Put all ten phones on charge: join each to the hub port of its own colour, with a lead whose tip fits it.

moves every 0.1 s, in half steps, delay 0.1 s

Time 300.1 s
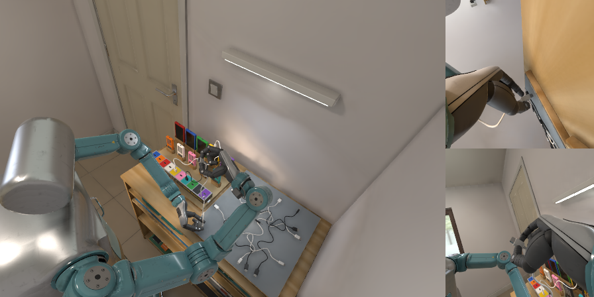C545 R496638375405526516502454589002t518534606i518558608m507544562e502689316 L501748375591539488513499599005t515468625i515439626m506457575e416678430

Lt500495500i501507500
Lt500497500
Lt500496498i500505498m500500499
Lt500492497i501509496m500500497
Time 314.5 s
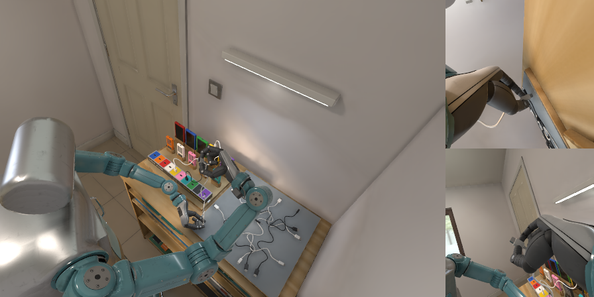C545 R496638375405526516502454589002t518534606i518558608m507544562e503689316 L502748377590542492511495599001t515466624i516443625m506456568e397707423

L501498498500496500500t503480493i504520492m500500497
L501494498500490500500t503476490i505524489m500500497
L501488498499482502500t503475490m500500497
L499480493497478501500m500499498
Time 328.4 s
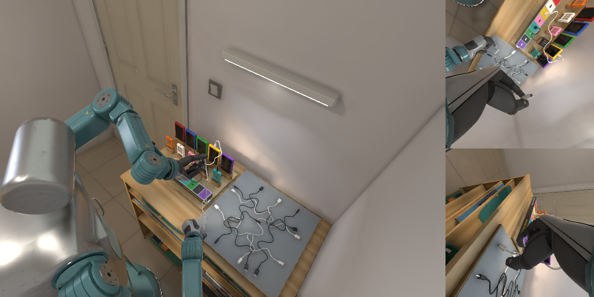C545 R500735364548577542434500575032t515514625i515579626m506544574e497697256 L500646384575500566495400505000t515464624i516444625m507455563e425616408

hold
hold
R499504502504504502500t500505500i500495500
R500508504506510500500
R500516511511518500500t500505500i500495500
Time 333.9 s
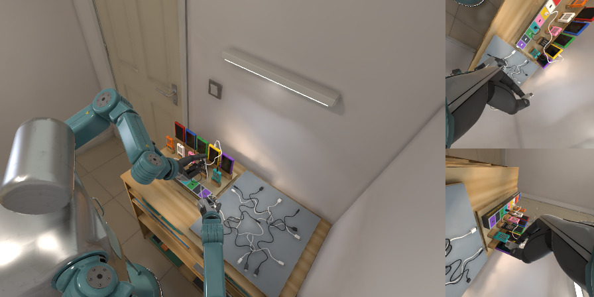C545 R515705379553554566422499563003t516534624i516559625m506545563e510678262 L500646384575500566495400505000t518465624i516444625m507455563e425616408

R500496506 L498502510496498498500t502476490
R500494515 L498506521491496496500
R500488526 L497512533484494491500
R501482535501500498500 L496516546479492489500
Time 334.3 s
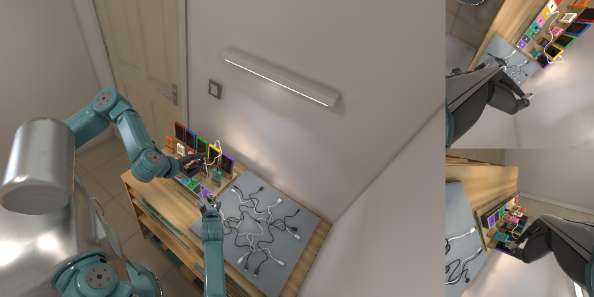C545 R515704381553554566422499563003t516534624i516559625m506545563e510679265 L499647387574501567493401509000t518465624i516444625m507455563e423618412

R499478543 L495520559475490487500
R499476549 L493522569472488484500t501476490
R500472552501500498500 L492522570468486483500
R500472552503500499500 L494522571468486483500
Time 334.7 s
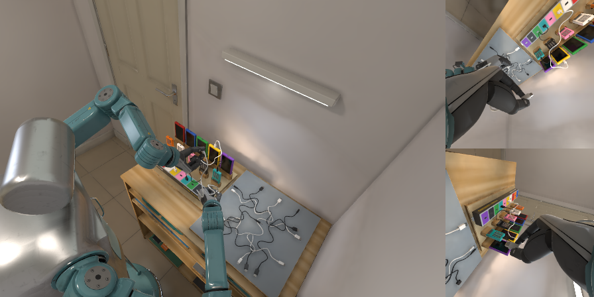C545 R515700389553554566422500563003t516534624i516559625m506545563e512680273 L498651399569506572483405524000t517465624i516444625m507455563e419622422

R500474552503500499500 L494522571468488483500
R502474553 L492522572468488483500
R501474555501500498500 L492522572468486483500e449536555
R500474552 L494522573470486483500e450536548
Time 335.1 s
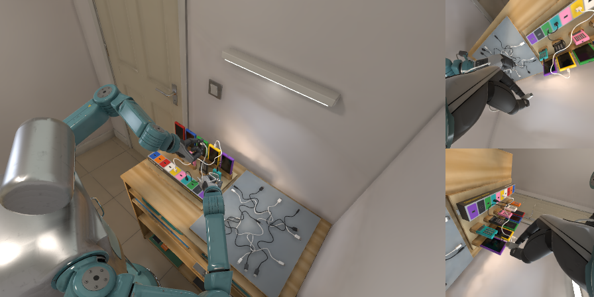C545 R515694400553552567422500563003t516534624i516559625m506545563e513680285 L496656414564515576468416544000t517464624i516444625m507455563e410630436

R500472552503500499500 L494522573470488483500e450538542
R500474552503500499500 L494524573468488483500
R500472552 L494522573468486483500
R500474552501500498500 L492522572470486483500
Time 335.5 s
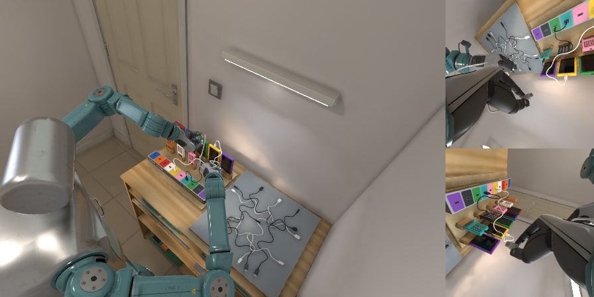C545 R516688412554551567422500562003t516534624i516559625m506545563e513678297 L495661430559525577453433558000t517464624i516444625m507455563e399638445

R500474552503500497500 L492522572470488483500
R500474552 L493522575468488483500
R500472552 L493522575468486483500
R500474552501502498500 L494522573468486483500t501476490i505524488
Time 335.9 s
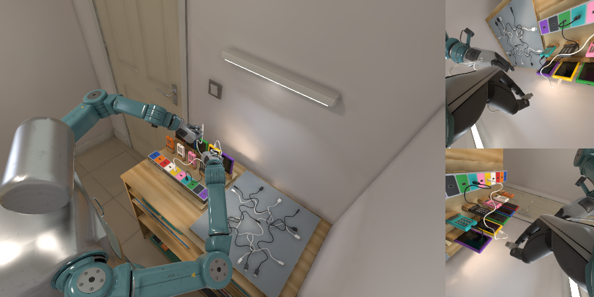C545 R516682423554549568422500562003t516534624i516559625m506545563e512675308 L493667445555536575440454566000t517464624i516444625m507455563e389647451

R500474552 L492522572468488483500
R500474552503500499500 L492522572470488483500
R501476550503500499500 L492524572470488483500
R501484546503500497500 L495532569472488484500
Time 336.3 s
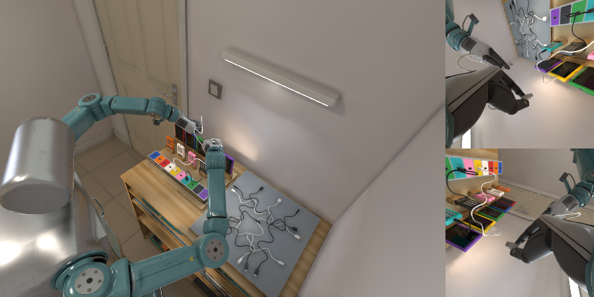C545 R516677434555549568422500563003t516534624i516559625m506545563e508670319 L491672461553547571429478567000t516464624i516444625m507455563e381654453

R501500539504500495500 L500544563478488485500
R499520528507500494500 L506558552486488486500e494530500
R499542517510500491500t502526489i505474488 L511572541494488489500
R501560507513500490500 L514582530499490491500
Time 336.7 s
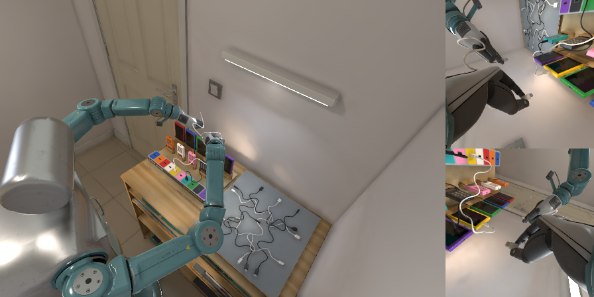C545 R516677443556545569422500563003t516534624i516559625m506545563e505669326 L491681474552552567422498562000t516464624i516444625m507455563e377660454

R499572502513500490500 L514582519503494493500
R498574499513500490500 L511576511502496494500
R498566499513500490500 L507560505
R499552497509500493500 L503542503
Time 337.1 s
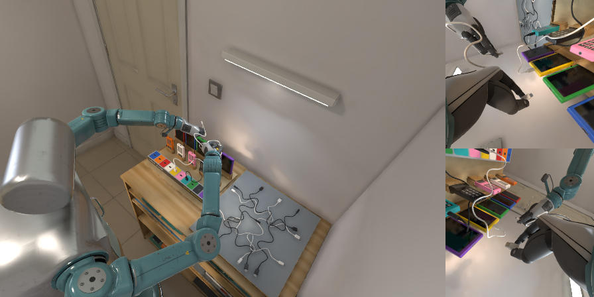C545 R516690444559534573422500563003t514534624i516559626m506545563e503680324 L494698479551549570419502558000t516464624i516444625m507455563e379670452

R501534498506500496500 L500526500
R500520500503500497500 L500516500
hold
L500502500
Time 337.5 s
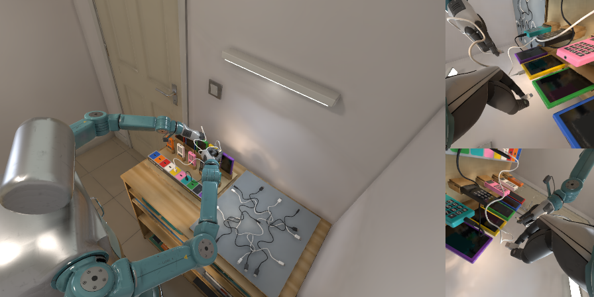C545 R516698444560528575422500563003t514534624i516559626m506545563e501685322 L494705480551549570419502558000t516464624i516444625m507455563e380673451

hold
hold
R500500500
hold
Lt501476490
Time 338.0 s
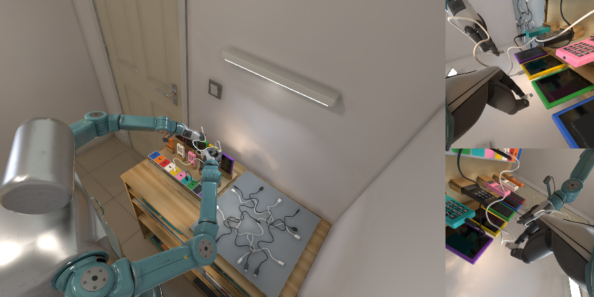C545 R516698444560528575422500563003t514534624i516559626m506545563e501685322 L494705480551549570419502558000t516464624i516444625m507455563e380673451

hold
hold
hold
hold
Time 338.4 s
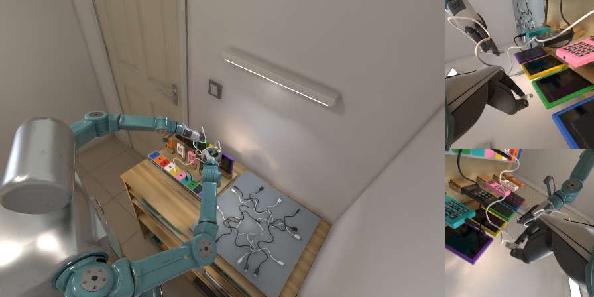C545 R516698444560528575422500563003t514534624i516559626m506545563e501685322 L494705480551549570419502558000t515464624i516444625m507455563e380673451

hold
hold
L500504500502498501500
L501510503
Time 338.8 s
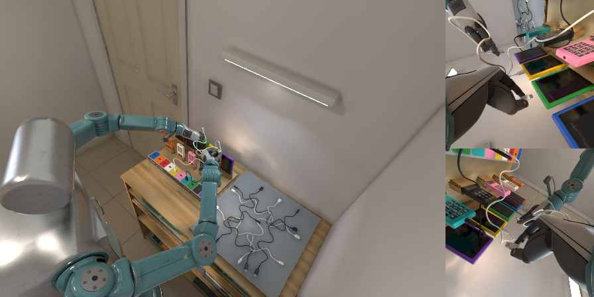C545 R516698444560528575422500563003t514534624i516559626m506545563e501685322 L494705480551549571418502558000t514464624i516444625m507455563e380674451

L501512503
L501510503
L502506501
hold
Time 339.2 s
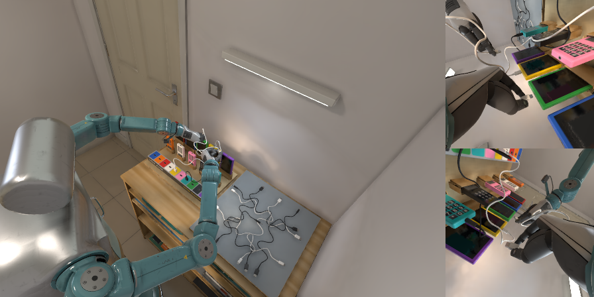C545 R516698444560528575422500563003t514534624i516559626m506545563e501685322 L494707480551549571418501557000t514464624i516444625m507455563e381675450

hold
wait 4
L500500500498500495500
L497500501493500491500
L497500503491500490500
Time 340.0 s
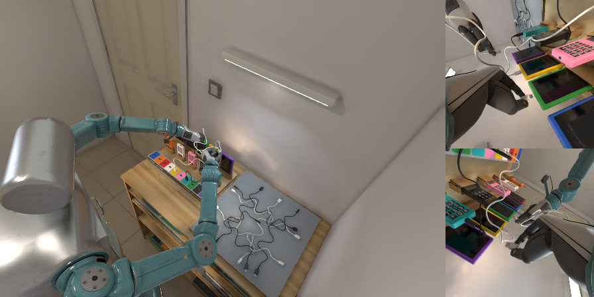C545 R516698444560528575422500563003t514534624i516559626m506545563e501685322 L494707480552548571418504557000t514464624i516444625m507455563e380676450

L499500502491500490500
L500500500t505476490
L500500500499500497500
hold
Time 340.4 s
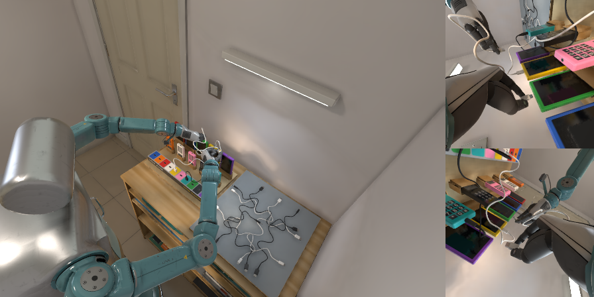C545 R516698444560528575422500563003t514534624i516559626m506545563e501685322 L494707480554549568419511557000t514464624i516444625m507455563e379676450

hold
hold
L500502500501500503500
L500504500500498504500
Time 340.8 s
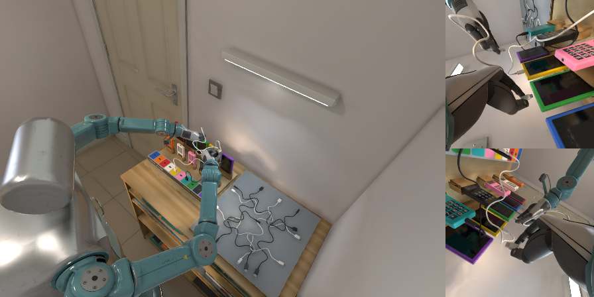C545 R516698444560528575422500563003t514534624i516559626m506545563e501685322 L494707480555548568419511557000t515464624i516444625m507455563e379676450

L500506500
L498508499498500499500
L497506501496500494500
L497506503495500491500
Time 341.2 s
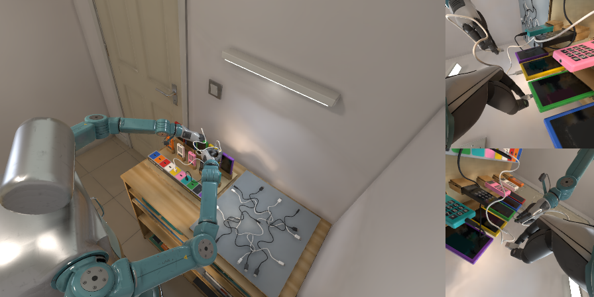C545 R516698444560528575422500563003t514534624i516559626m506545563e501685322 L494708480554549568418511557000t515464624i516444625m507455563e379677450

hold
hold
hold
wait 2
L502504496497488497500
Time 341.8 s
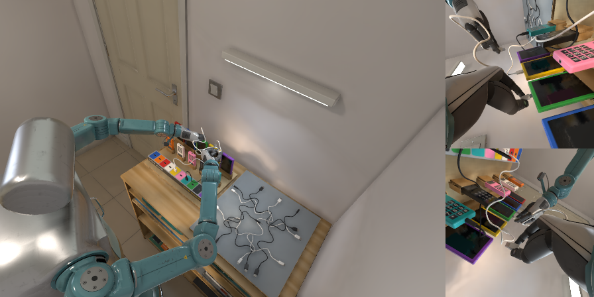C545 R516698444560528575422500563003t514534624i516559626m506545563e501685322 L494709481556549567419515556000t515464624i516444625m507455563e378678450

L500504496495478496500
L498504499498494499500
L501502503503516503500
L501504503504522506500
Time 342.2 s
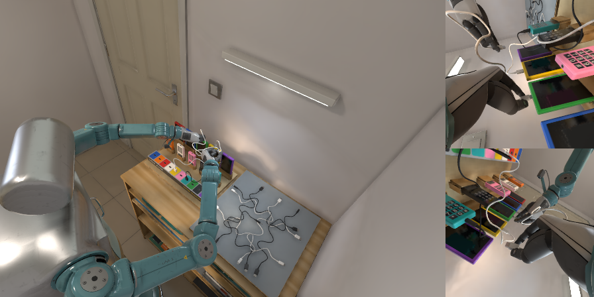C545 R516698444560528575422500563003t514534624i516559626m506545563e501685322 L494709480553549569416517552000t514464623i516444625m507455563e379684447

L497502501502516505500
L502502496501512503500
L508504490502512501500
L502504496501512503500e528408510
